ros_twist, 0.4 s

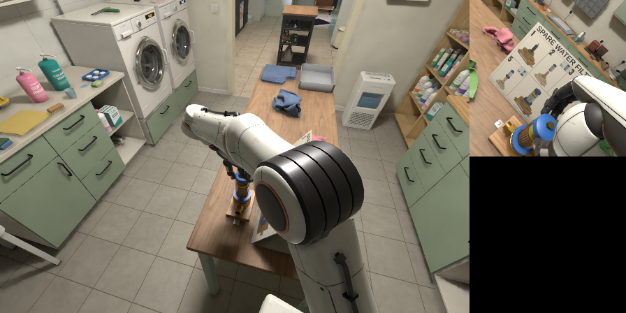R 476 414 199, -1 0 -100, 48 -88 -1, 46, tips 23 33 176, 34 100 178, 9 102 177, -14 57 89, -30 56 80. Camera 12 198 817, 62 33 -71, 47 -88 0

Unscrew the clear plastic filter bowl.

twist: {linear: {x: -0.002, y: -0.003, z: 0.002}, angular: {x: 0.00, y: -0.02, z: 1.88}}
gripper: {position: 0.032}
thumb: {thumb_x: -0.002, thumb_y: 0.003, thumb_z: 0.001}
index: {index_x: -0.001, index_y: -0.004, index_z: 0.002}
middle: {middle_x: 0.000, middle_y: -0.004, middle_z: 0.002}
ring: {ring_x: 0.001, ring_y: 0.001, ring_z: -0.013}
little: {little_x: -0.001, little_y: 0.002, little_z: -0.010}
